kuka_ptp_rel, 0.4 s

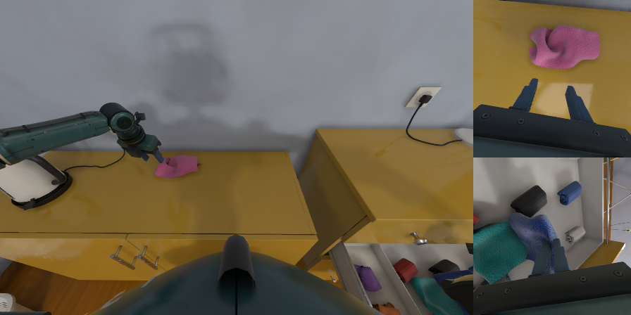R joints 46 75 -124 54 45 -22 45, 192 -796 151, 0 -65 -76, -1 -76 65, 8. L joints 87 56 -94 93 79 -71 29, 544 313 390, 26 0 -97, -16 -99 -4, 50. Torso joints 428. Base. Head 0 43. Camera 112 0 798, 73 0 -68, 0 -100 0

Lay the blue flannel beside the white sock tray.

R: PTP_REL {A1 -1.40, A2 -0.84, A3 1.19, A4 2.56, A5 -2.25, A6 -1.06, A7 3.18}
R: GRIP(4.9)
